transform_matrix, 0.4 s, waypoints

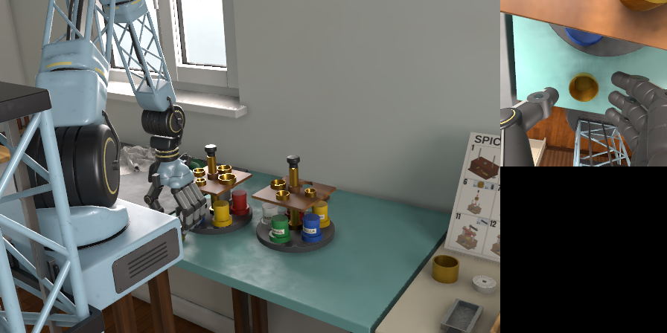R 498 249 63, -1 0 -100, 17 -98 0, 72, tips 0 -48 176, 30 47 178, 0 47 178, -30 46 178. Camera -401 -733 713, 73 58 -36, 61 -79 -5
matrix: 0.985 0.174 -0.006 0.498 0.174 -0.985 -0.003 0.249 -0.006 0.002 -1.000 0.063; gripper: 0.072; thumb: 0.000 -0.048 0.176; index: 0.030 0.047 0.178; middle: 0.000 0.047 0.178; ring: -0.030 0.046 0.178

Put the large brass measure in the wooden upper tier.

matrix: 0.984 0.177 -0.003 0.498 0.177 -0.984 0.001 0.248 -0.002 -0.002 -1.000 0.054; index: 0.030 0.046 0.178
